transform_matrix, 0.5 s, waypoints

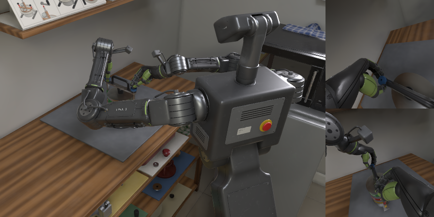R 434 243 234, 2 72 -70, 100 -2 1, 0, tips 16 41 124, 24 50 125, 6 48 123, -10 42 61, -21 41 55. L 566 330 217, 1 0 -100, -99 12 -1, 22, tips 14 -26 124, 23 -63 125, 6 -63 125, -9 -40 66, -21 -39 59. Base. Camera -716 611 933, 76 -33 -56, -37 -93 5
right matrix: 0.009 1.000 0.021 0.434 0.697 -0.022 0.717 0.243 0.717 0.008 -0.697 0.234; gripper: 0.000; thumb: 0.016 0.041 0.124; index: 0.024 0.050 0.125; middle: 0.006 0.048 0.123; ring: -0.010 0.042 0.061; little: -0.021 0.041 0.055
left matrix: -0.120 -0.993 0.008 0.566 -0.993 0.120 0.001 0.330 -0.002 -0.007 -1.000 0.217; gripper: 0.022; thumb: 0.014 -0.026 0.124; index: 0.023 -0.063 0.125; middle: 0.006 -0.063 0.125; ring: -0.009 -0.040 0.066; little: -0.021 -0.039 0.059
base: 0.000 0.000 0.000

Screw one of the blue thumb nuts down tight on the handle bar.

right matrix: 0.016 1.000 0.016 0.434 0.704 -0.022 0.710 0.242 0.710 0.000 -0.705 0.226; thumb: 0.017 0.044 0.122; index: 0.023 0.048 0.124; middle: 0.006 0.049 0.124
left matrix: -0.827 -0.563 -0.001 0.566 -0.563 0.827 0.001 0.330 0.000 0.002 -1.000 0.216; gripper: 0.003; thumb: 0.016 -0.047 0.119; index: 0.022 -0.054 0.122; middle: 0.006 -0.055 0.121; ring: -0.010 -0.040 0.061; little: -0.020 -0.040 0.055
